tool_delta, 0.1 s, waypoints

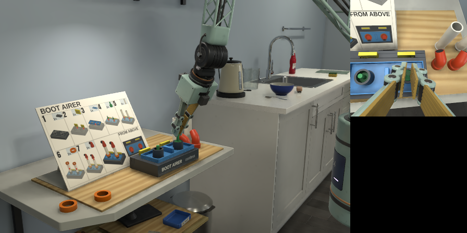R 9 378 1334, -33 87 37, 75 0 66, 10. Base. Camera 518, 0 24 97, 100 0 0

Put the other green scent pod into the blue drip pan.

R498500503500500498497 B500500500
